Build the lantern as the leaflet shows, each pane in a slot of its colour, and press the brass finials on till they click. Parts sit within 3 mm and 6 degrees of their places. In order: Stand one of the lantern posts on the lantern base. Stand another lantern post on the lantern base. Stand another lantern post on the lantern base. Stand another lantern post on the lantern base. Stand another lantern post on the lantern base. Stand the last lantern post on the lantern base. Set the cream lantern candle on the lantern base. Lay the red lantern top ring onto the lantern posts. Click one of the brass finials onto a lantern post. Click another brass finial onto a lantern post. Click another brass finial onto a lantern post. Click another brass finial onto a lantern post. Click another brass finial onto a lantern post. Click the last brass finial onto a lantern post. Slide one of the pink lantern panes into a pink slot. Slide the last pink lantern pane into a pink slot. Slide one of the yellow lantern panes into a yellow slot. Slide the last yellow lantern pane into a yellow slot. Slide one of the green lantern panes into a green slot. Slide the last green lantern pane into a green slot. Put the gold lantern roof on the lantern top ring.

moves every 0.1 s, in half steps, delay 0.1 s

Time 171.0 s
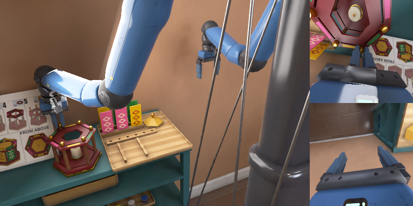C526 R566614543500600500410500457094e593572469 L402630460492598519408500462015e475572406

L500524500
L503528497
L503534497
hold
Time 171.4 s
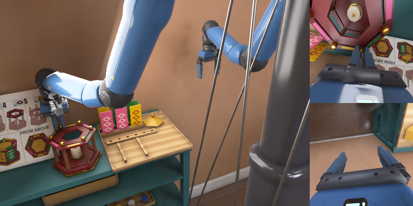C526 R567614543500600500410500457094e592572469 L402632460491598520408499462015e474572406

L500528497
hold
hold
hold
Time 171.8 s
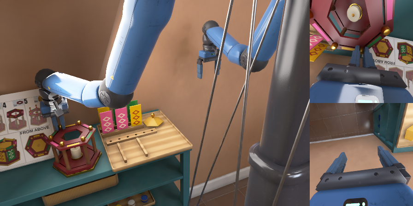C526 R567614543500600500410500457094e593572469 L402632460491598520408500462014e474572406

L503522497
L502516499
L500510500
L502504499499500498514
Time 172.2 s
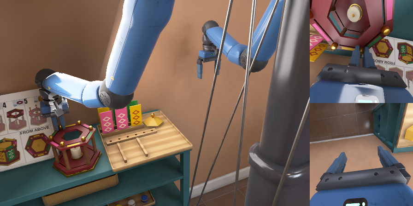C526 R566614543500600500410500457094e593572469 L402632460491598520408500462014e474572406

L502502499
hold
hold
hold
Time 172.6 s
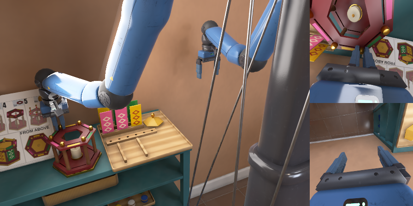C526 R566614543500600500410500457094e592572469 L402632460492598520408500462022e475572406

hold
L500500500
L500490500
L500476500
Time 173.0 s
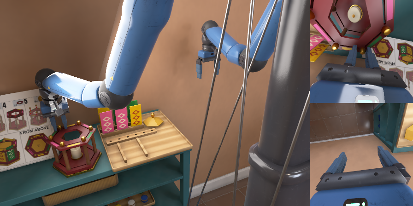C526 R566614543500600500410500457094e593572469 L402632460492598520408500462028e475572406

L499470498496500498500
L500472497493500498500
L502484499486500496500
L502496496481500492500
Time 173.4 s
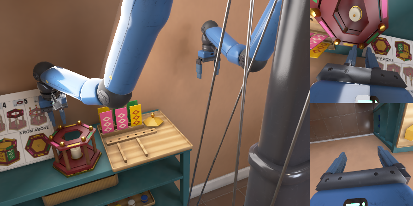C526 R566614543500600500410500457094e592572469 L402626460493599516408500462028e474571407

L500502497484500493500
L502502499488500494500
hold
hold
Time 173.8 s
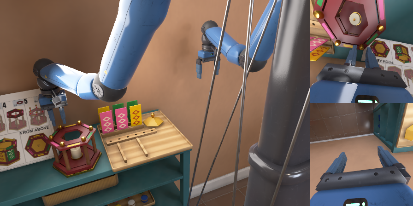C526 R566614543500600500410500457094e593572469 L402626460498600505408500462028e470568411

R502498499
L500500497500500500472
hold
hold
